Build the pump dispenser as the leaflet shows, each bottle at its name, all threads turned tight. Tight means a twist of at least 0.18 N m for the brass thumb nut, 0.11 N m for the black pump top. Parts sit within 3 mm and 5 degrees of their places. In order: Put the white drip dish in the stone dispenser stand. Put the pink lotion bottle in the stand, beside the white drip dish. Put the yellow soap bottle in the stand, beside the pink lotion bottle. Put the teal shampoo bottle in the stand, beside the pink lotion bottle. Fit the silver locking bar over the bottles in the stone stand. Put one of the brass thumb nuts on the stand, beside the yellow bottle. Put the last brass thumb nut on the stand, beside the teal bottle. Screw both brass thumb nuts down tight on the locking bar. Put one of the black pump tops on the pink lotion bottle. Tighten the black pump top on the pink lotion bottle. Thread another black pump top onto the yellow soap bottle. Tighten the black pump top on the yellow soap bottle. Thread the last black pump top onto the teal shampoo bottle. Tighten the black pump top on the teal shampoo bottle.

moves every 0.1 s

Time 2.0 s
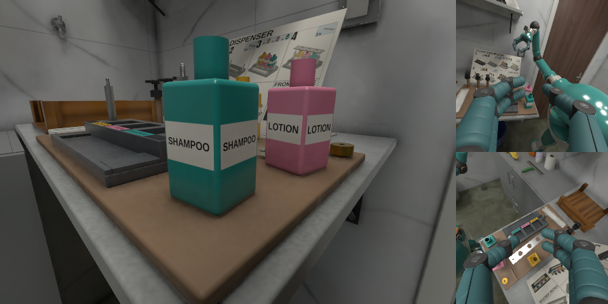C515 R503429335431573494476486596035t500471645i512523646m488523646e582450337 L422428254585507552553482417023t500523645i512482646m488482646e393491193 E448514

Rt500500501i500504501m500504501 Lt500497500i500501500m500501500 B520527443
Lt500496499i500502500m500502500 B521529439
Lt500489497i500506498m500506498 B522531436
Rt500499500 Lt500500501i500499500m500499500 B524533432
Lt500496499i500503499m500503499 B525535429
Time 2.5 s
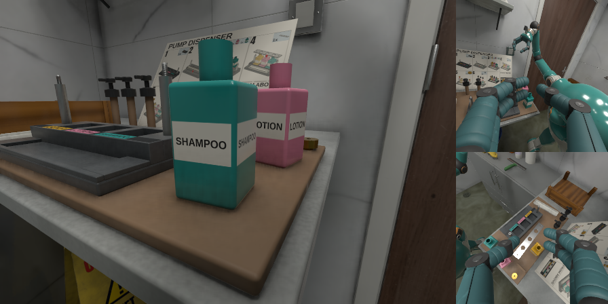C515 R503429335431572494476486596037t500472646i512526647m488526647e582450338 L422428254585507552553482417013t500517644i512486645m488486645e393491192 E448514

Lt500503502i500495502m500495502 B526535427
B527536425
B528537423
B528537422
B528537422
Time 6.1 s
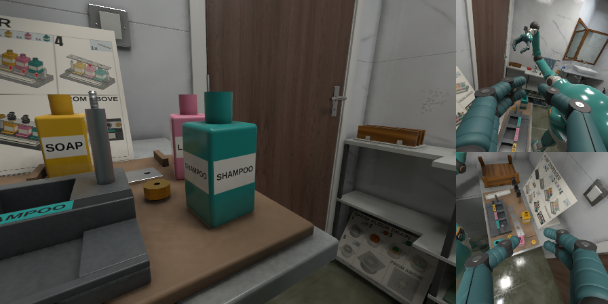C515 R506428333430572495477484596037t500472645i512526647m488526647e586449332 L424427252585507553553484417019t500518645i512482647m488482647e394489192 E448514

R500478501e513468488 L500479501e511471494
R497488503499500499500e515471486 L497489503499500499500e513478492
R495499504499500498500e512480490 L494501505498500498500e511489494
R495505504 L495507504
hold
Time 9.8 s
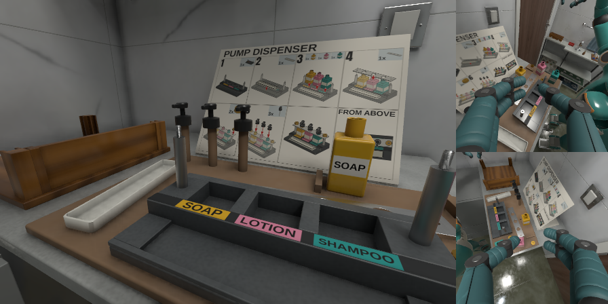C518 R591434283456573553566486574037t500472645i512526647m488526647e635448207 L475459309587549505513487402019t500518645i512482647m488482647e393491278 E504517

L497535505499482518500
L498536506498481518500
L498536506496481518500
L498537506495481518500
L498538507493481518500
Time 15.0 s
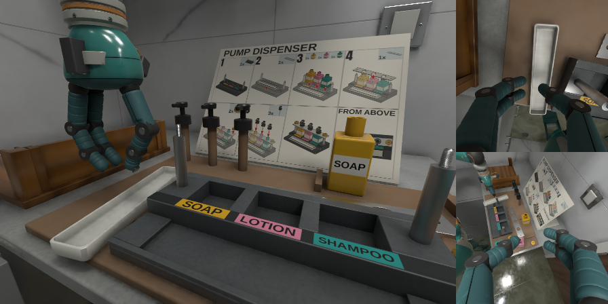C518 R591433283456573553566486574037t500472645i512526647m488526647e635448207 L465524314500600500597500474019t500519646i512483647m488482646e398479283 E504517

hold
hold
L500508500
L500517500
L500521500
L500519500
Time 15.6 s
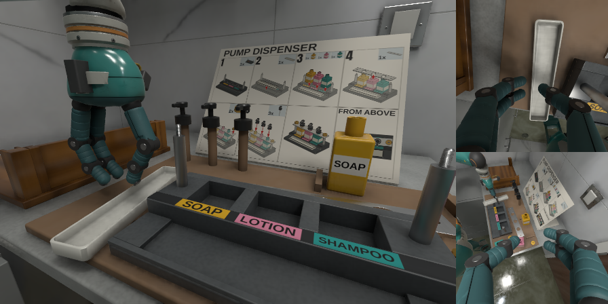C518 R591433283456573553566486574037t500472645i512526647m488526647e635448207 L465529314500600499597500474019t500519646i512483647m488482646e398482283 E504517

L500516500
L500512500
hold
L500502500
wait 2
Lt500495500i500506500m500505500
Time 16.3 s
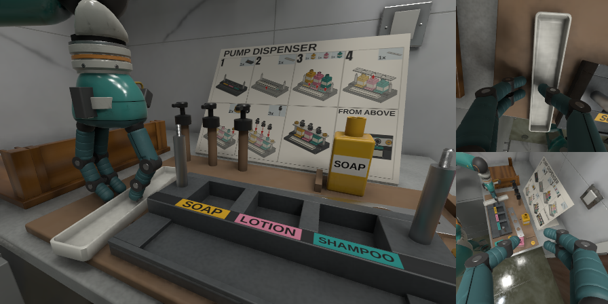C518 R591433283456573553566486574037t500472645i512526647m488526647e635448207 L465535314500600500597499474018t500518645i512483647m488482646e398484282 E504517

hold
Lt500495500i500506499
Lt500495500i500506499m500505500
Lt500495500i500506500m500505500
Lt500495500m500505500
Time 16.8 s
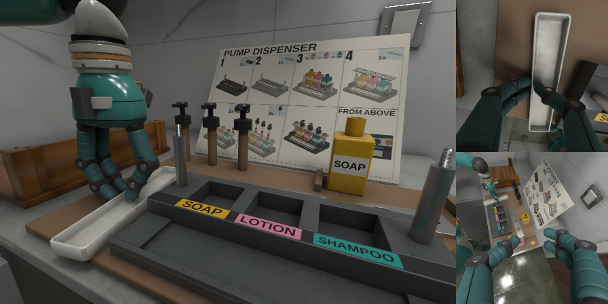C518 R591433283456573553566486574037t500472645i512526647m488526647e635448207 L465534314500600499597499474004t500511645i512491647m488489647e398484282 E504517

Lt500495500i500502500m500505500
Lt500499500i500499499m500505500
Lt500496498i500505498m500503499
L500501500t500486493i500513495m500510495
Lt500478487i500520491m500517491
Lt500475485i500521490m500519490
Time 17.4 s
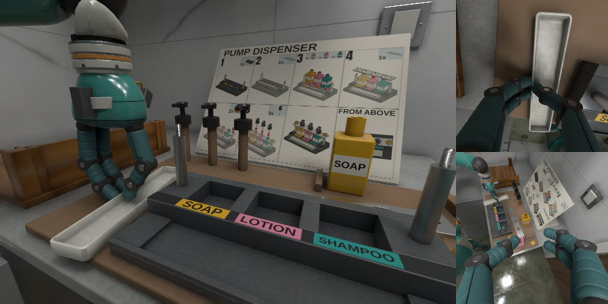C518 R591433283456573553566486574037t500472645i512526647m488526647e635448207 L465535314500600499597500474000t500508645i512493646m488493646e398484282 E504517

L500498500
L500494500
L499486501500499499500
L498478501500496500500
L500467498500491500500
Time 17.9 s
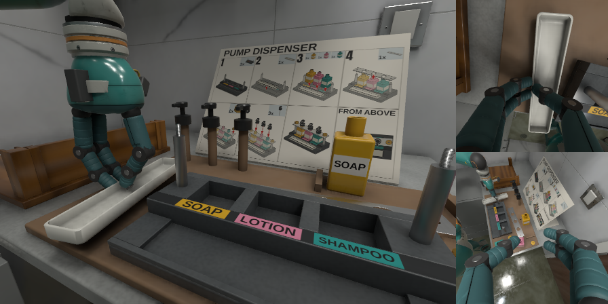C518 R591433283456573553566486574037t500472645i512526647m488526647e635448207 L464529314501600500597499477000t500508645i512494647m488493646e397482282 E504517

L505455495500485500500e503468504
R500500500 L512451490499481500500e507456504
L519453483499479500500e512457505
L526458477500477500500e517465506
L531466473499476500500e521466506
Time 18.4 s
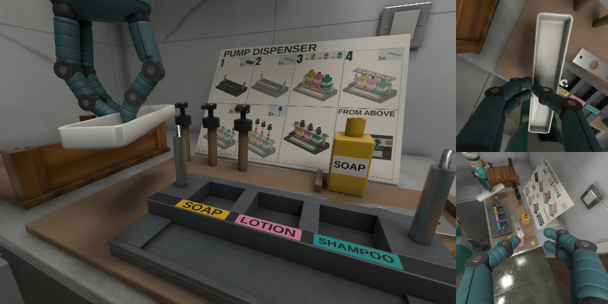C518 R591434284456573553566486574037t500472645i512526647m488526647e635448207 L472505306501600499599500512000t500508645i512494647m488493646e402462285 E504517

L535472470500476500500e525468506
L537482466499476500500e528478508
L539494464499475500500
L539505465500475500500
L536518467500474499500
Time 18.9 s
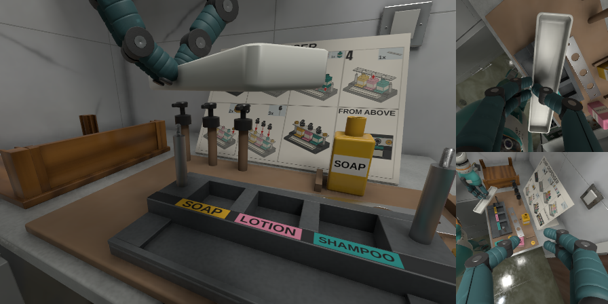C518 R591433283456573553566486574037t500472645i512526647m488526647e635448207 L492498288500600499584500554000t500508645i512494647m488493646e418451289 E504517

L531531471499474499500
L524541478499474499500
L516547486500474500500
L508543492500478500500
L503533497500483499500
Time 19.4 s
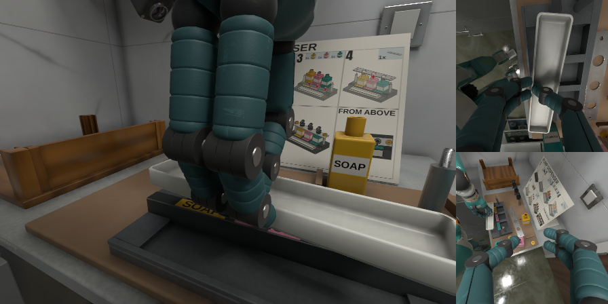C518 R591433283456573553566486574037t500472645i512526647m488526647e635448207 L503519278500600499551501586000t500508645i512494647m488493646e430459293 E504517

L501520499500490499500
L500509500500496500500
hold
hold
hold
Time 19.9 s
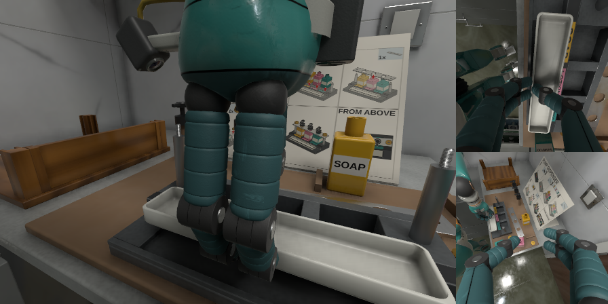C518 R591433283456573553566486574037t500472645i512526647m488526647e635448207 L504524277501600499542501591000t500508645i512494647m488493646e431462294 E504517

L499504500499499500500
L499509499
L499512499499499501500
L499512500499499502500
L499511501
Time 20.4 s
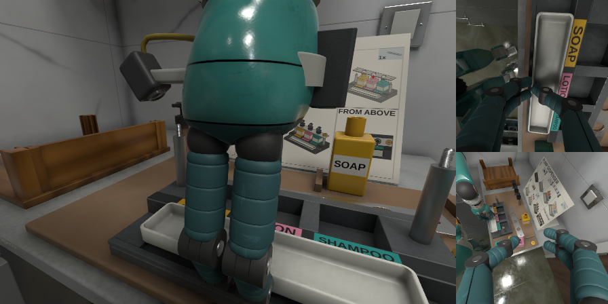C518 R591433283456573553566486574037t500472645i512526647m488526647e635448207 L503530277499600497540503591000t500507644i512494647m488493646e431464294 E504517

L500509500500499501500
L500506499t500477487i500520489m500519490
hold
hold
L500494500
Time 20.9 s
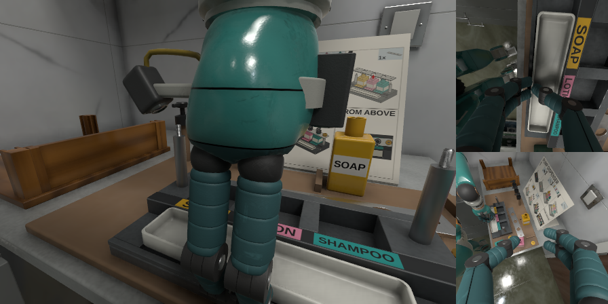C518 R591433283456573553566486574037t500472645i512526647m488526647e635448207 L503531277498600497540503592000t500507644i512494646m488493646e432466294 E504517

L500486500
L500483500e499486498
L500485500
L500491500
hold
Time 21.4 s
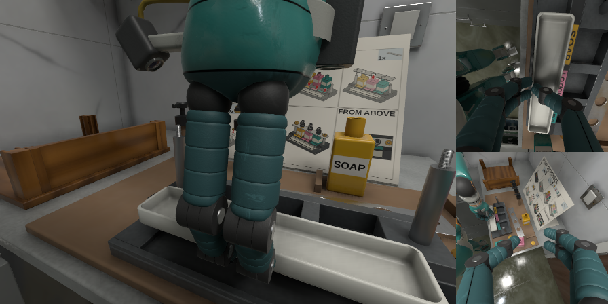C518 R591433283456573553566486574037t500472645i512526647m488526647e635448207 L503525277498600497540503592000t500507644i512494647m488493646e431461294 E504517

hold
hold
L501504500499500500500
L501509500498500501500
L501512500498500501500
L500512500498499500500
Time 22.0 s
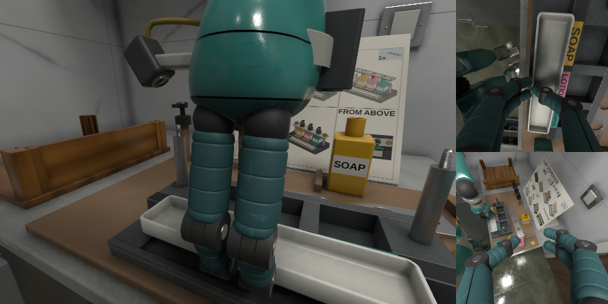C518 R591433283456573553566486574037t500472645i512526647m488526647e635448207 L504528277498600495540506592000t500507644i512494647m488493646e432463294 E504517

L500511500498499500500
L500510500498500501500
L500506500
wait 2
Lt500488494i500510495m500510495
Lt500500501i500501500m500501500
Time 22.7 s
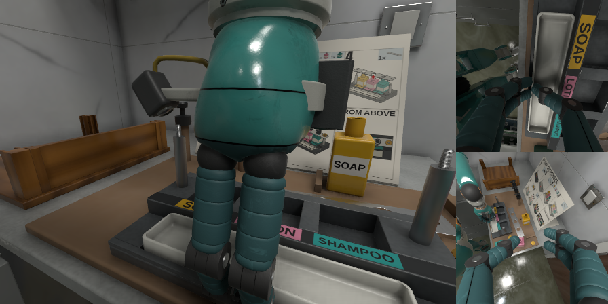C518 R591433283456573553566486574037t500472645i512526647m488526647e635448207 L503532277497600492539508592000t500508644i512494646m488493646e432466294 E504517

Lt500502500i500499500m500499500
Lt500503500i500497500m500497500
Lt500503499i500496499m500496499
Lt500505500i500493500m500495500
Lt500506500
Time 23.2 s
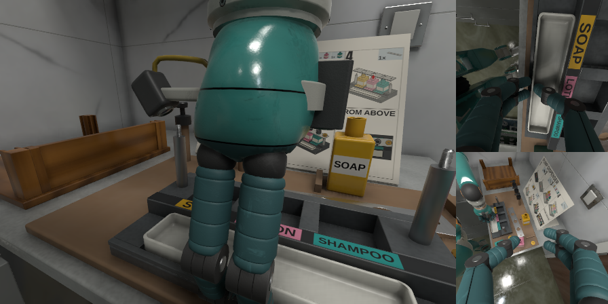C518 R591433283456573553566486574037t500472645i512526647m488526647e635448207 L503532277497600492539508592005t500511644i512489646m488489646e432466294 E504517

Lt500507501
L500497500t500506501m500498500
L500492500t500505501
L500486500t500500501
L500482500t500498500
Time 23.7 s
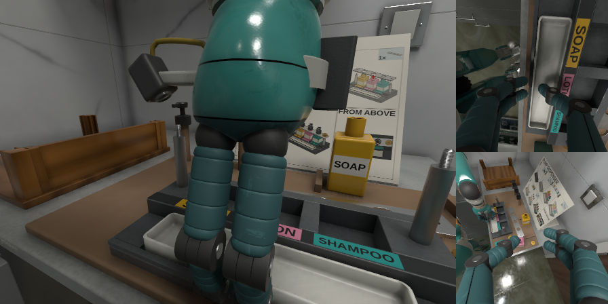C518 R591433283456573553566486574037t500472645i512526647m488526647e635448207 L503528277497600492539508592016t500519645i512485647m488486646e432464294 E504517

L501484500t500497500
hold
hold
hold
L501492500501511502500t500509500i500491500m500491500
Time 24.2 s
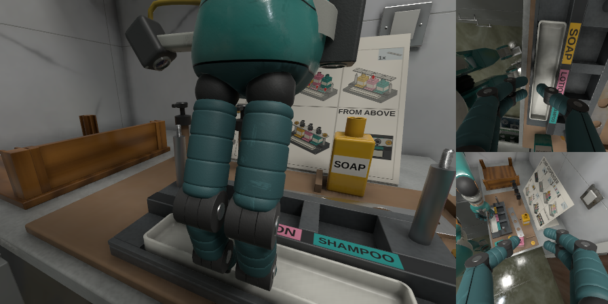C518 R591433283456573553566486574037t500472645i512526647m488526647e635448207 L504524277497600492539508592013t500516645i512485647m488486646e432462294 E504517

L503482500503523504500t500517500i500483500m500483500
L508476501505532505500t500524500i500476500m500476500
L513475502507538506500t500520500i500479500m500479500
L518477503508541506500
L521480504509542505500
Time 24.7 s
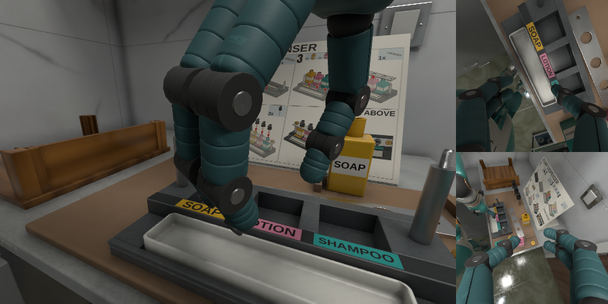C518 R591433283456573553566486574037t500472645i512526647m488526647e635448207 L509513278488599508584506554064t500541646i512460647m488460647e444453293 E504517

L523483505509541503500
L525487505509541501500
L526491505509540499500
L526493506509540498500
L526495507509539497500
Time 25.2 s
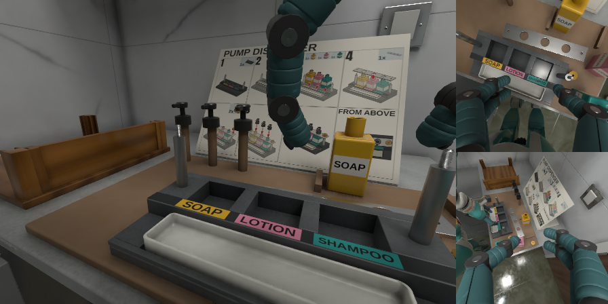C518 R591433283456573553566486574037t500472645i512526647m488526647e635448207 L523506282502595530598504481068t500543646i512458647m488458647e452449291 E504517

L525497507508538496500
L524498507507538495500
L524499507507538494500
L524500508506537493500
L524501508505536493500
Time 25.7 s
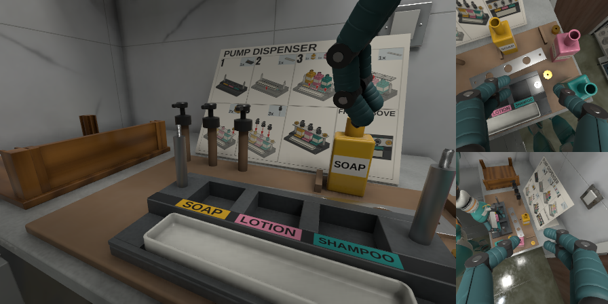C518 R591433283456573553566486574037t500472645i512526647m488526647e635448207 L537505286534589530563502422068t500543646i512458647m488458647e447455293 E504517

L523502509503535493500
L523502509502535492500
L523503508501535492500
L523504508501534492500
L523504508500534492500
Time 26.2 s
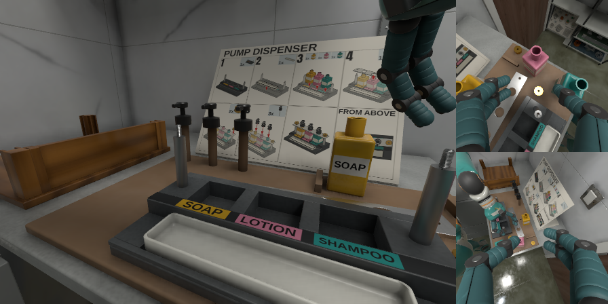C518 R591433283456573553566486574037t500472645i512526647m488526647e635448207 L550506290558581502503500400068t500543646i512458647m488458647e443467295 E504517

L523504508499534492500
L523505508498533493500
L522505508497532494500
L520504507497528494500
L516504505498522495500
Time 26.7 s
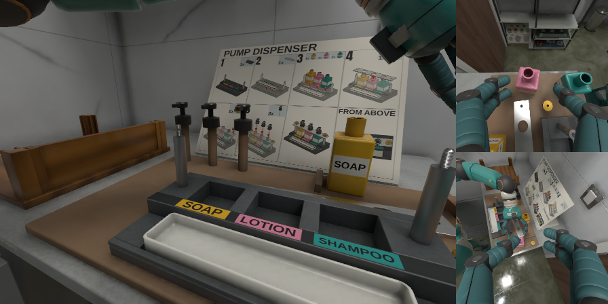C518 R591433283456573553566486574037t500472645i512526647m488526647e635448207 L562507293558572462447499415068t500543646i512458647m488458647e459480292 E504517

L509503503499513497500
hold
hold
hold
L507509496501499500500
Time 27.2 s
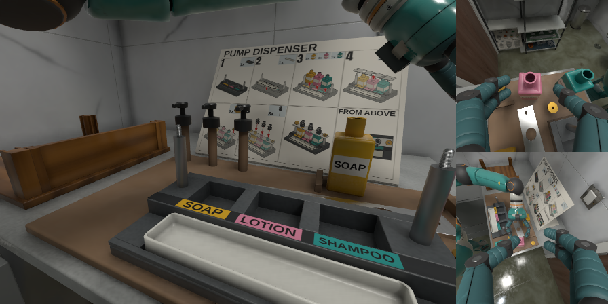C518 R591433283456573553566486574037t500472645i512526647m488526647e635448207 L565508294556570455437500422068t500543646i512458647m488458647e465480291 E504517

L513518493501498500500
L513524492500498500500
L509525495500498500500
L505524497500498500500
L502520498
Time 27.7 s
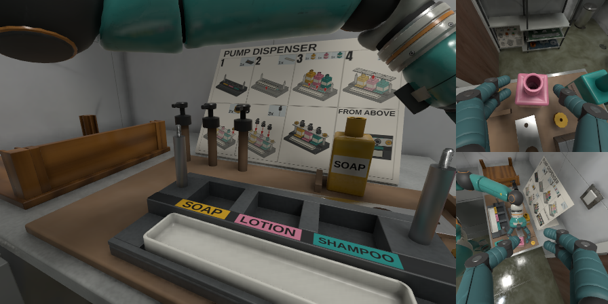C518 R591433283456573553566486574037t500472645i512526647m488526647e635448207 L570520291557570457440500420068t500543646i512458647m488458647e468486289 E504517

L500512499
hold
hold
hold
Lt500492500i500508500m500508500
Lt500488500i500512500m500512500
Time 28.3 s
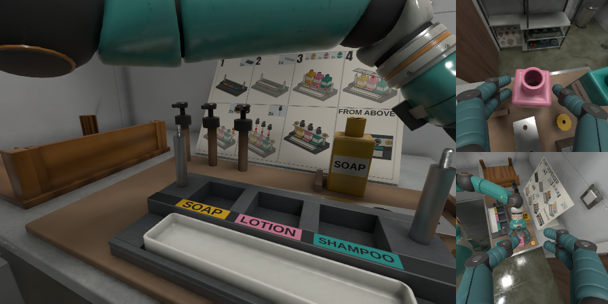C518 R591433283456573553566486574037t500472645i512526647m488526647e635448207 L570523290557570457440500420061t500539646i512461647m488461647e468488288 E504517

Lt500488500i500512500m500512500
Lt500497500i500503500m500503500
Lt500489497i500509498m500509498
Lt500481494i500514496m500514496
L500497501t500479493i500516496m500516496
L500492501t500479494i500516496m500516496
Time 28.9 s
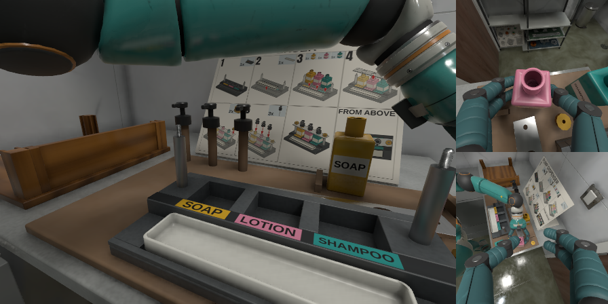C518 R591433283456573553566486574037t500472645i512526647m488526647e635448207 L570522291557570457440500420044t500531645i512469646m488469646e468488288 E504517

L498484500500499500500t500480495m500516497
L493475500500498500500t500481495
L484467502500497500500i500515497m500515497
L473462504500497500500
L464461505500496500500t500482495i500514497m500514497
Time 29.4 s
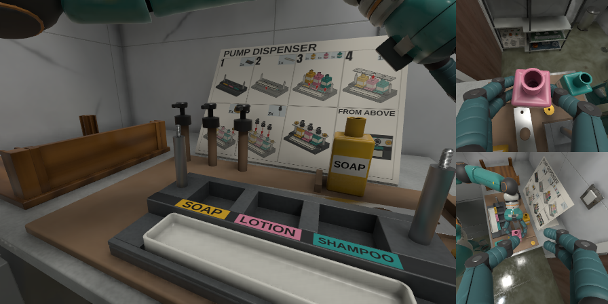C518 R591433283456573553566486574037t500472645i512526647m488526647e635448207 L561506292559570461444500417044t500531645i512469646m488469646e459481292 E504517

L458464505500496500500t500483495
L454469505500497500500t500483496
L451475506499497500500i500513497
L449481507499496500500
L447488507499496500500
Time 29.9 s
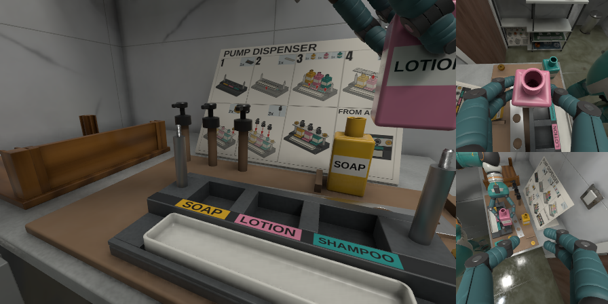C518 R591433283456572553566486574037t500472645i512526647m488526647e635448207 L535492295562570466451501413044t500531645i512469646m488469646e435476295 E504517

L447500506499497500500t500484495m500513497
L450514506500497501500e452509489
L458528505500497501500t500484496e458515487
L471539504500497500500e468522487
L484541502500497500500e480523490
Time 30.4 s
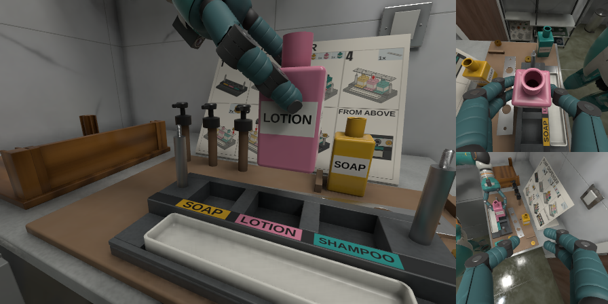C518 R591433283456573553566486574037t500472645i512526647m488526647e635448207 L514502298564570469456501410044t500531645i512469646m488469646e411483289 E504517

L493533501e489517493
L498520500
L500509500
hold
L500500500
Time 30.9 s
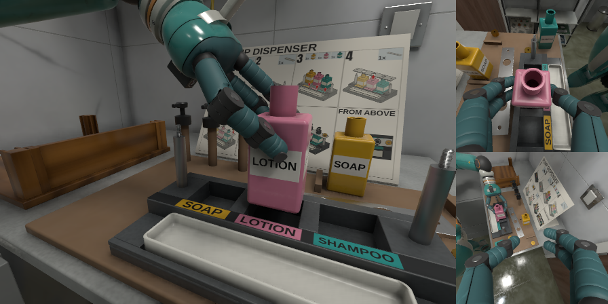C518 R591433283456573553566486574037t500472645i512526647m488526647e635448207 L512512298564571470458500409044t500531645i512469646m488469646e408488287 E504517

L500500500500499500500
hold
hold
L499504499
L499510498
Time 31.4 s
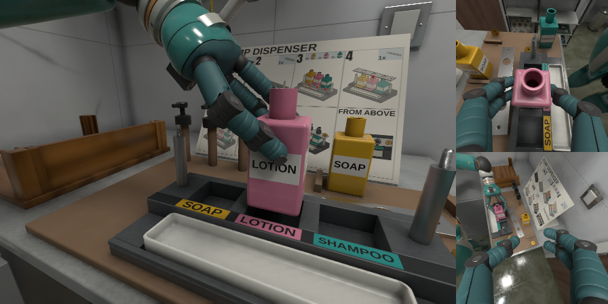C518 R591433283456573553566486574037t500472645i512526647m488526647e635448207 L512514297564571471458500409044t500531645i512469646m488469646e408488287 E504517

L500513499500500501500
L500513499
L500513500
L500512500
L500507500
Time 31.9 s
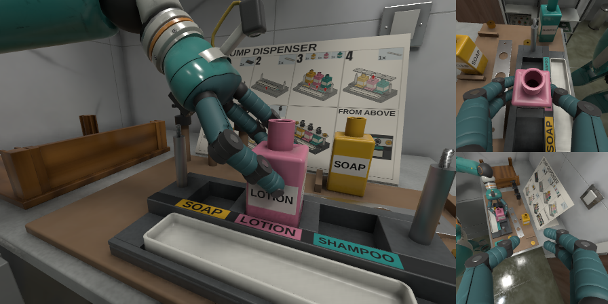C518 R591433283456573553566486574037t500472645i512526647m488526647e635448207 L512520297564571471458500409044t500531645i512469646m488469646e407492286 E504517

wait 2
Lt500488497i500509498m500510498
Lt500496499i500503499m500503499
Lt500501500i500499500m500499500
Lt500502500i500498500m500498500
Lt500503500i500497500m500497500
Lt500504500i500496500m500496500
Lt500509500i500492500m500492500
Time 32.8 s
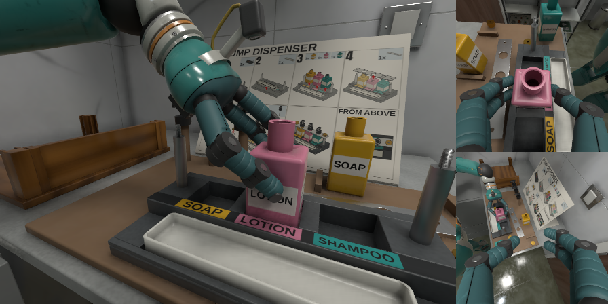C518 R591433283456573553566486574037t500472645i512526647m488526647e635448207 L512520297564571471458500409053t500535645i512465646m488465646e407492286 E504517

hold
Lt500505500
hold
L500498500500499500500
L500491500500497500500
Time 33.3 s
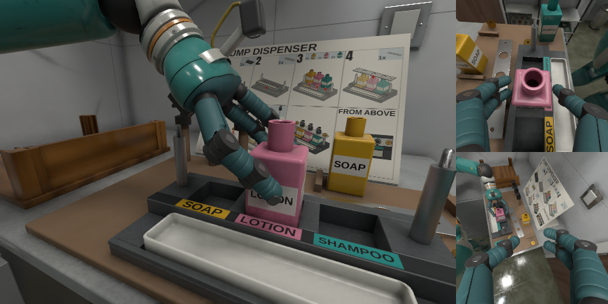C518 R591433283456573553566486574037t500472645i512526647m488526647e635448207 L512520297564571472460500409065t500542645i512459646m488459646e407492285 E504517

L500483500500494500500
L502476500500485500500
L504472502500476500500
L509470504500472500500
L514473508499470499500
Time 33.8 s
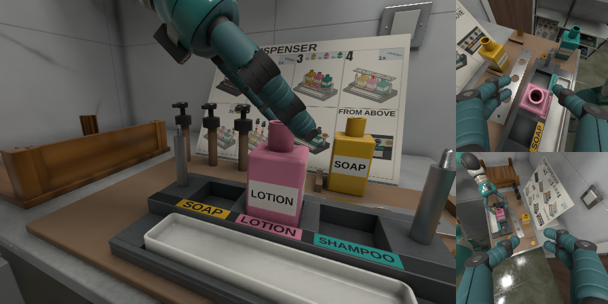C518 R591433283456573553566486574037t500472645i512526647m488526647e635448207 L515506299570572497496500400065t500542645i512459646m488459646e403483285 E504517

L520480512499470499500
L524486514500470499500
L527493515500469500500
L528499516499469500500
L528503517500469499500
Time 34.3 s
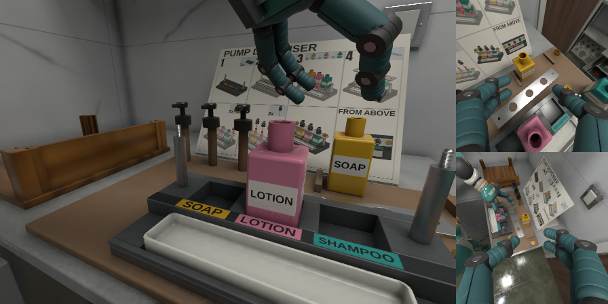C518 R591433283456573553566486574037t500472645i512526647m488526647e635448207 L528502308561572534550499413065t500542645i512459646m488459646e417474292 E504517

L528506517500469499500
L528509517500470499500
L527511516501470500500
L522511513501474500500
L517509510500480500500
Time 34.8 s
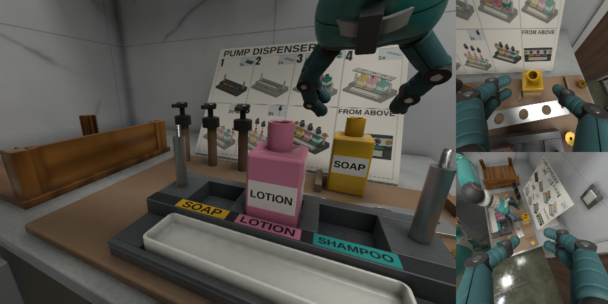C518 R591433283456573553566486574037t500472645i512526647m488526647e635448207 L541507317536571560586499450065t500542645i512459646m488459646e446474295 E504517

L509505506500488500500
hold
hold
L502508506
L505516511500501500500
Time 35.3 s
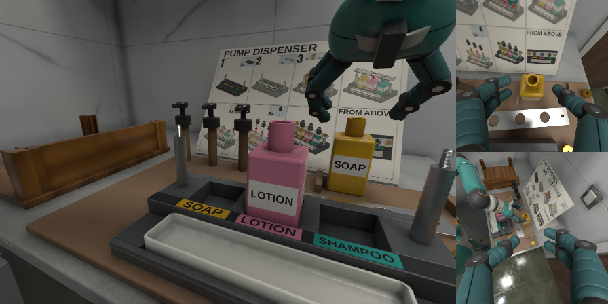C518 R591433283456573553566486574037t500472645i512526647m488526647e635448207 L544510320531571563590499456065t500542645i512459646m488459646e452475294 E504517

L505520511
L504520509
L503521506501501499500
L502521504
L501519502500501500500
